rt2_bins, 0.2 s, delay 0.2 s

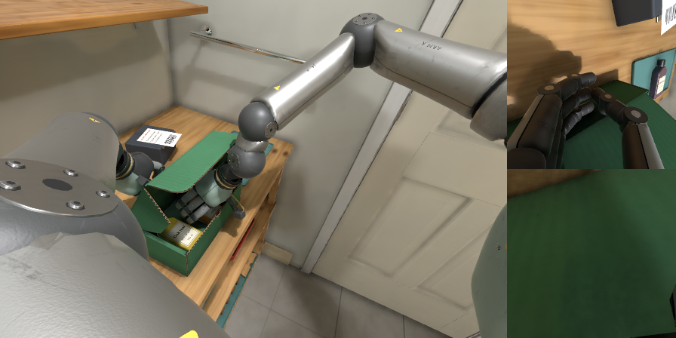R 604 -175 28, 52 4 -85, 8 99 9, 65, tips 0 -42 145, 23 39 146, 0 40 147, -23 40 147. L 706 -139 72, 10 -55 -83, -14 -83 54, 0, tips 0 8 145, 23 -4 146, 0 -7 148, -23 -2 146. Base. Camera 327 171 522, 28 -72 -63, -88 -45 13

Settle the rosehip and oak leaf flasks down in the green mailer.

0 128 128 128 128 128 128 149 128 125 129 128 130 128 128 131 128 128 127 129 128 128 128 128 128 128 255 128 128 128 128 128 128 128 128 128 128 128 128 128 128 128
